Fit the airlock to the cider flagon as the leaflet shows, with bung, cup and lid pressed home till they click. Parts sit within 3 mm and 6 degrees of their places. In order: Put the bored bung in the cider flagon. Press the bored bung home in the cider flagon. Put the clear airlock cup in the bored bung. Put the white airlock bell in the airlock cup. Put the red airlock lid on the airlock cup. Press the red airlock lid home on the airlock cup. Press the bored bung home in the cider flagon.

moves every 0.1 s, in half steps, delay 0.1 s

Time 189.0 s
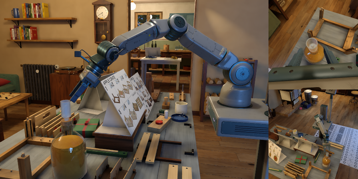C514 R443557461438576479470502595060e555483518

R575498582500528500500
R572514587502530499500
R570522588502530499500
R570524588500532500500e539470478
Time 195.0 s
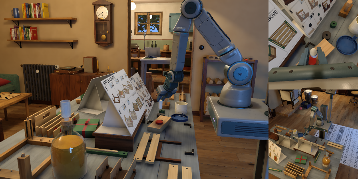C514 R536596579469576557588501547023e575465530

R442456418500474500500
R440458417500474500500
R441458419500474500500
R439458420500474500500
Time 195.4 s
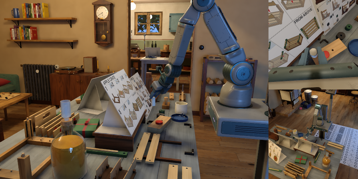C514 R522586560458576550577500564023e583460519

R439460420500474500500e512494473
R438462418500472500500e507498478
R437462420498472501500e502500476
R437462420498474501500
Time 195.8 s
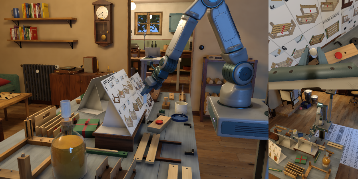C514 R508577542449576540562501578023e589457513

R437462420500474500500
R436466418500472500500
R434466419500472500500
R435466421500474500500
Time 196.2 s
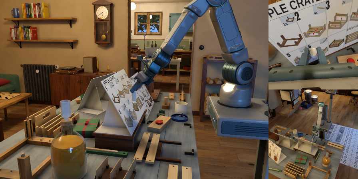C514 R494568524442576529545501589023e590457509

R435468421500474500500
R434468419500472500500
R432470420500472500500
R432470420500472500500
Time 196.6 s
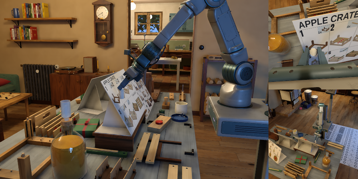C514 R478560506438576517527500596023e585459510

R433472421500472500500
R433472421498474501500
R432472420498474501500
R430472420500472500500
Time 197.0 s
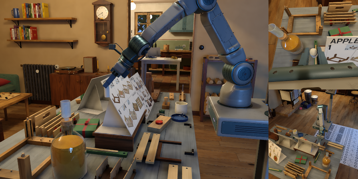C514 R463554489436576504507501600023e576464514

R429474421500472500500
R429474421500472500500
R430474420499472503500e420574502
R430474420499472503500e419584492
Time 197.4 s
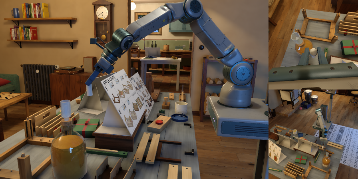C514 R447547471436576491487501599023e562475516

R433478421501474502500
R435482427501476502500e416612478
R452496445498482501500
R476518474498490501500
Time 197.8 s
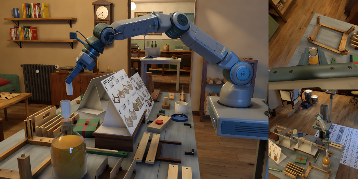C514 R433544456439577480470501595023e548493512

R497522491
R503512497501498502500
hold
hold
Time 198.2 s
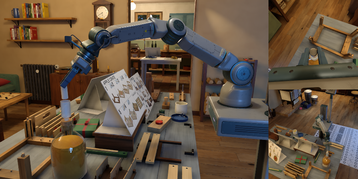C514 R431547455439576479468501595023e547495511

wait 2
R506500500
hold
R507498502
hold
R506500500
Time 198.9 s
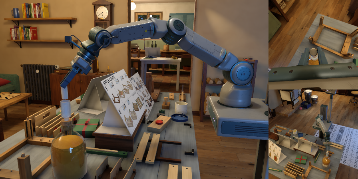C514 R432546455439576479468501595023e547495512

hold
hold
R506502498496500501500
R506506498495500504500
R504506499
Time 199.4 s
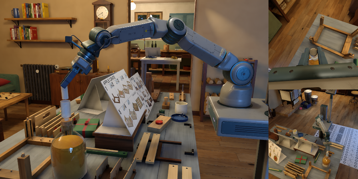C514 R432547455438575477468502595023e547494512

R504508499
R504514499
R506522500
R506528500
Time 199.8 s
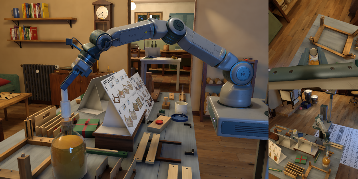C514 R432550455438575477468503595023e547495513

R504532501
R504536501
R504534501
R506526500
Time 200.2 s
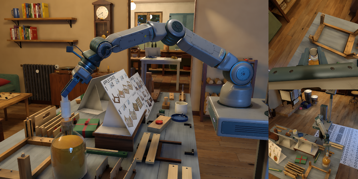C514 R432557455438575477468503595023e546497513

R506518498
R504510501
R504506501
hold
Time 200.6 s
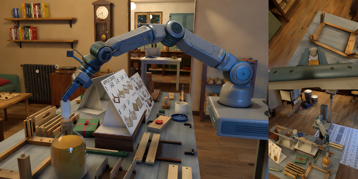C514 R432560455438575477468503595023e545498513

hold
hold
R506500498500500500515
hold
hold
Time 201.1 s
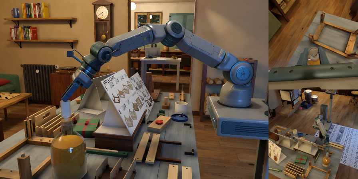C514 R432560455438575477468503595038e545497513

hold
R511492502
R522478507
R541466520500504500500
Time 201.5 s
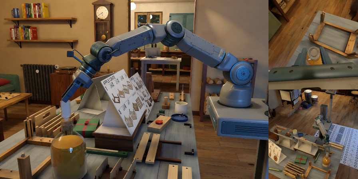C514 R433559455438575477468503595038e547495514

R561462536500508500500
R574478555500516500500e548434517
R574506574500524500500e552438503
R574526580500528500500
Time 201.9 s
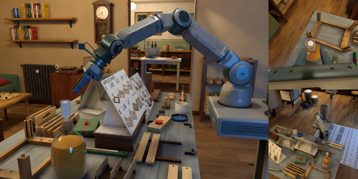C514 R445553465436575482477503597038e560478517

R573534585502530499500
R573536585502530499500
R573536583502530499500
R573538583502530499500e528482463
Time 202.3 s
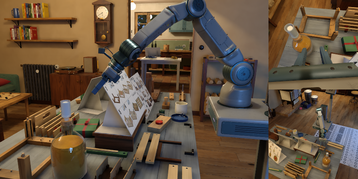C514 R461560483434575497498503600038e573467512

R575540582502530499500e523488456
R574542580502530499500e516496454
R574546580502530499500
R574546580500528500500
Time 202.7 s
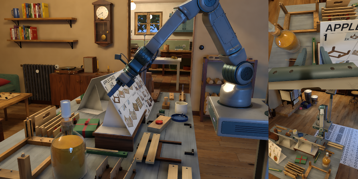C514 R476569501436576511520502598038e581463501

R572544581501528502500
R573546583501530502528
R573550583500530500500
R573550578499528498500
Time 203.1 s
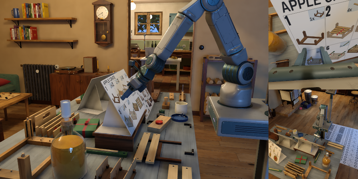C514 R490578519439576525540502591059e581462505

R573550578500528500500
R573550578500528500500
R571552579499528498500
R571552577501528497500
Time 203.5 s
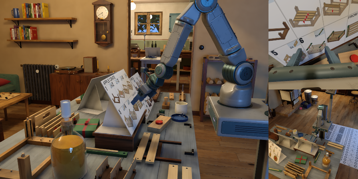C514 R506589537446576537559502581066e576464512

R573552577502526499500
R572552575500526500500
R570554575500528500500
R570554575500528500500
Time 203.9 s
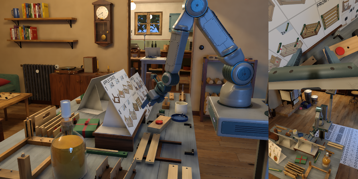C514 R521600553456576547574502567066e568470520

R571554573500526500500
R568556570500524500500e452552559
R562556563499522498500e455556560
R546552548499518498500e461554545
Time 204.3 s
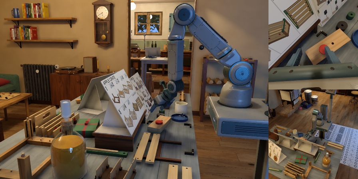C514 R535612569466577554586502552066e558480532

R525546525500510500500
R511532507
R504514501
hold
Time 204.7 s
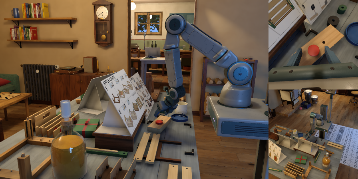C514 R539620574470577556589502546066e554487537

hold
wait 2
R502502499
R500502500
hold
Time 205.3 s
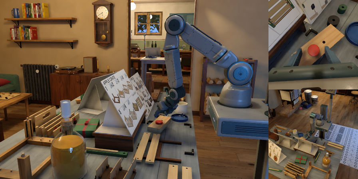C514 R539620574470577556589502546066e554487537

R502502499
hold
hold
R500514506
R496528514
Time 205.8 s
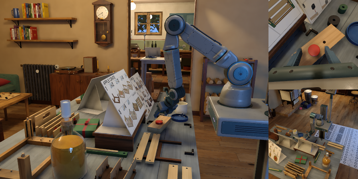C514 R539621575469577556589502546066e553488537

R494542519
R496548518
R499542511
R501530504
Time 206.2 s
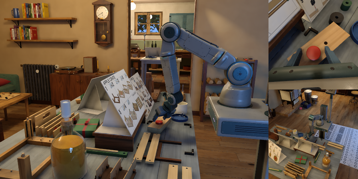C514 R537630578470577556589501546066e548497541

R502518499
hold
hold
R504500499500500500460
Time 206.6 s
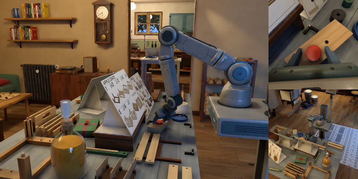C514 R537632578470577556589501546066e547499541

R504500499500500500460
R503502501500500500460
R503502501500500500490
R503498501500500500490
R502482499500500500490
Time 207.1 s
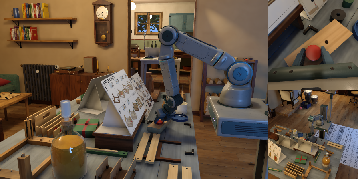C514 R537632578470577556589501546044e547499541

R502460499
R500430494500498500500
R495408485500496500500
R483402470500492500500
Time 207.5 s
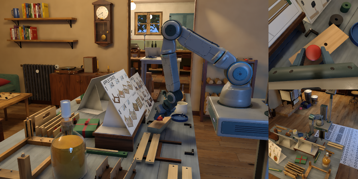C514 R536621577469577556588501547044e556484536

R470410455500486500500
R458426438502480499500
R449440425502474499500
R442448418500472500500
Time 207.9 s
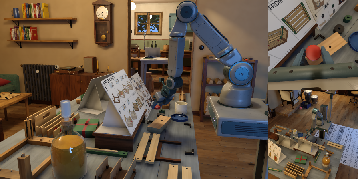C514 R529602566462577552582501558044e569469523

R441450419501472502500
R441452419501474502500
R438454418500474500500
R435454416500472500500
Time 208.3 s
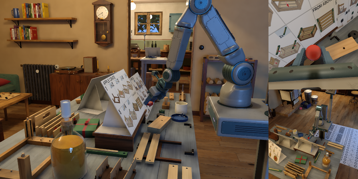C514 R515591547452577543568501573044e578462513

R436456418498472501500
R436458418500472500500
R434460419500472500500
R432462420500472500500
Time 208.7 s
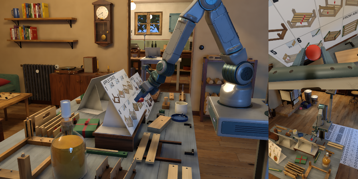C514 R501581529444577532551501586044e584460505

R432464420500474500500e488514464
R432466420500474500500
R432466420500472500500
R430466420500472500500
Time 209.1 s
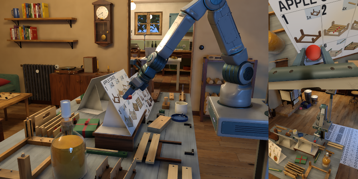C514 R485572511439577520532501595044e584462500

R430470420500472500500
R429472421500472500500
R429472421500472500500
R429472421500472500500
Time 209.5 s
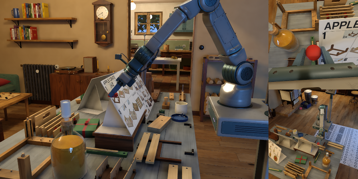C514 R469565493436577507512501599044e575465508

R427472421498472501500
R427474421498472501500
R425476422500472500500e419572523
R424476420500472500500e417584511
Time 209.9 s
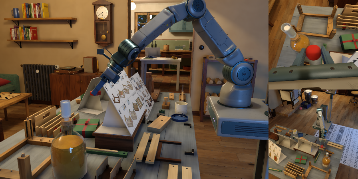C514 R452558476436577494492501600044e562475514

R426478420500472500500
R429480427501474502500
R438488435499478503500
R462508456498486501500e444596485
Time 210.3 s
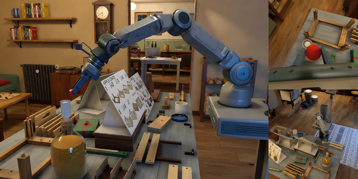C514 R436553459439577482473501596044e548493512

R485524482501492502500
R499520498
hold
R505500496500500500500
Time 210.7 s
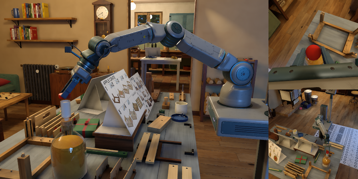C514 R431556455440577478468501595044e545498512

hold
hold
R506500500
hold
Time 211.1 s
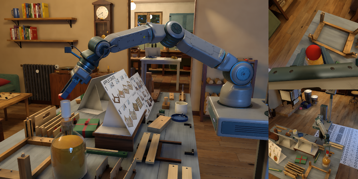C514 R431556455440577478468501595044e545498512

R504504501499500503500
R507512502497500503500
R509518501497500503500
R506518500
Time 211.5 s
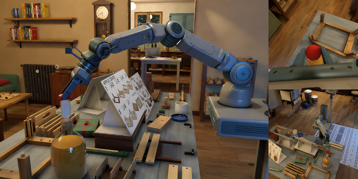C514 R432558455439576477468502595044e545497513

R504516499
R504514501
R506510500
R506506500
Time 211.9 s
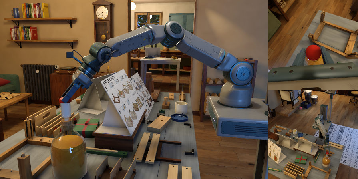C514 R432561455438575477468502595044e545498513

hold
hold
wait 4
R509500501
hold
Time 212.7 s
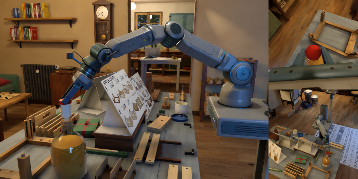C514 R432562455438575477468502595044e545498513

hold
hold
R504502499
hold
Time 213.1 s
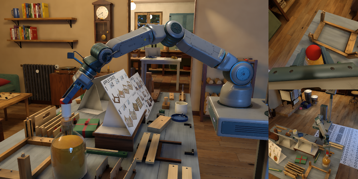C514 R432561455438575477468502595044e545498514

R504502499500500500513
hold
hold
hold
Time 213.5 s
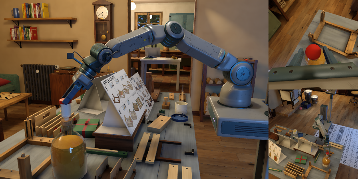C514 R432562455438575477468502595057e545498513

R504498501
R502490499
R501480497503502501500
R501478497
R501482497
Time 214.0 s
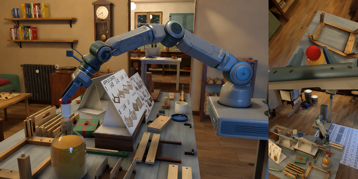C514 R432558455438575478468501595057e545498512

hold
R503498501500500500467
R504502501
R504504501
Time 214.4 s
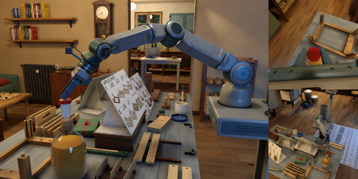C514 R431557455438576478468501595024e545498512

R504506501
R504508499
R506512498
R504514501
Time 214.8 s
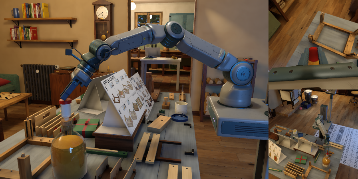C514 R431558455438575478468501595024e545498512

R504524501501500497500
R504532499
R504538499502500495500
R504544499
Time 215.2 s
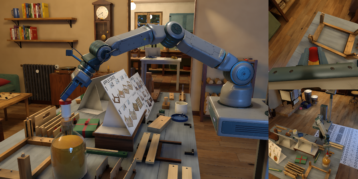C514 R431559455437575478468501595024e545499512

R504544499502500493500
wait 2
R504546499504500492500
R504550499
R504552499
R504554499503500490500
